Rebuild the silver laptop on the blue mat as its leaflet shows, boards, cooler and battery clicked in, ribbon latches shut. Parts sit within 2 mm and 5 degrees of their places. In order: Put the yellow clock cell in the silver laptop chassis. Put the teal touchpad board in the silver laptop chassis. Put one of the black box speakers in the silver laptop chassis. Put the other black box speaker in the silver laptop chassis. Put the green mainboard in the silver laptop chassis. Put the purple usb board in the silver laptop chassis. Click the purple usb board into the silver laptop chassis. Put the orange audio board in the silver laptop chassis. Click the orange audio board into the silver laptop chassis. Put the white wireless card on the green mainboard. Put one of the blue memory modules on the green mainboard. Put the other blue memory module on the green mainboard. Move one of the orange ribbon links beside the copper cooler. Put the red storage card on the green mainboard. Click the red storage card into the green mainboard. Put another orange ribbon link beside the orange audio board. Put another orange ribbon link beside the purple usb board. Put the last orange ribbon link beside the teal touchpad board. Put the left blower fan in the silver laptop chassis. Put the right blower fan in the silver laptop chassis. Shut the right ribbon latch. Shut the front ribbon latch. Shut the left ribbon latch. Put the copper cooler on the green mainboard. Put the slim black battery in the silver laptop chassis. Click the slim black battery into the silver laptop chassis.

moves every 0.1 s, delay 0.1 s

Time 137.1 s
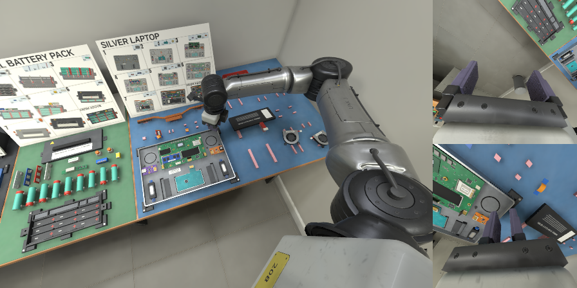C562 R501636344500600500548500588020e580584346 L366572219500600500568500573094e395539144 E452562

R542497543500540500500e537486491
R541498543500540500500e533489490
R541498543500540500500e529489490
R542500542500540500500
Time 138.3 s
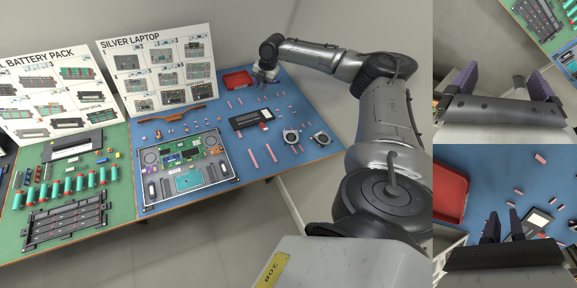C562 R553636396500600500578500437020e607574337 L366572219500600500568500573094e395539144 E452562

R540504542501540500500
R538505539501538499500
R534506536500534499500
R527508529500527500500e478506509
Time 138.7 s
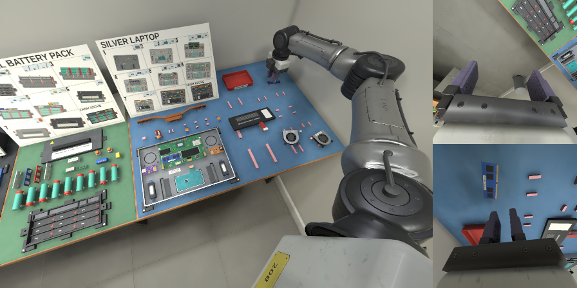C562 R570638413500600500532499405020e603577339 L366572219500600500568500573094e395539144 E452562

R520512522501520500500
R511515513501511499500
R503516505
R499510501
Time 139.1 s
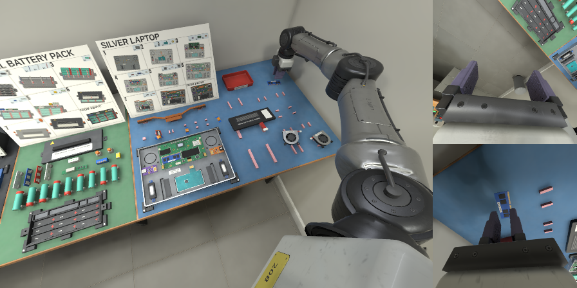C562 R578643421500600500507500400020e595580342 L366572219500600500568500573094e395539144 E452562

hold
R500500500500500500500
hold
hold
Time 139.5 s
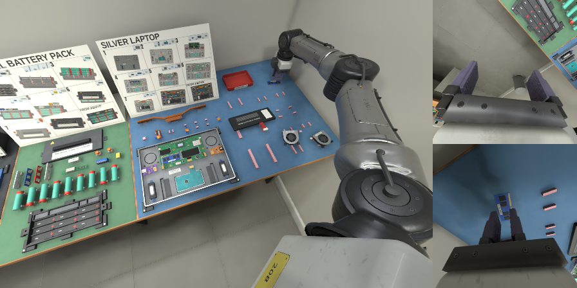C562 R578644421501600500508500400020e594581342 L366572219500600500568500573094e395539144 E452562

hold
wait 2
R499506500
R498512500500499500500
R498515500
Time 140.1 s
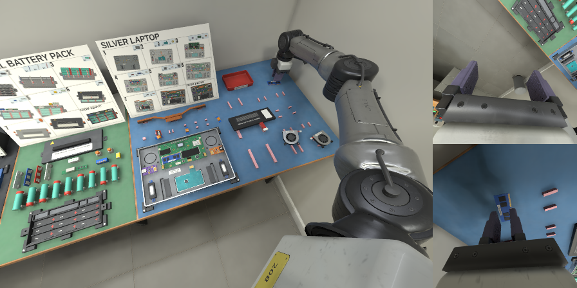C562 R577646421501600500508500400020e594582342 L366572219500600500568500573094e395539144 E452562

R499513500
R500511500
R500508500
R500508500
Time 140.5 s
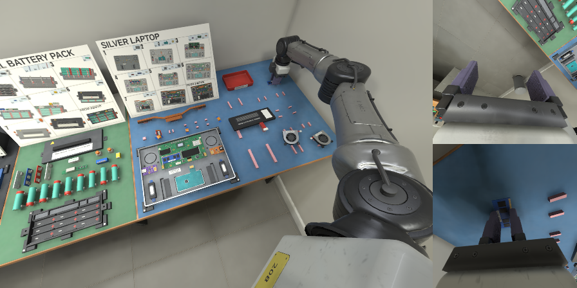C562 R577651421501600500509500400020e591584343 L366572219500600500568500573094e395539144 E452562

R500508500
hold
R500505500
hold
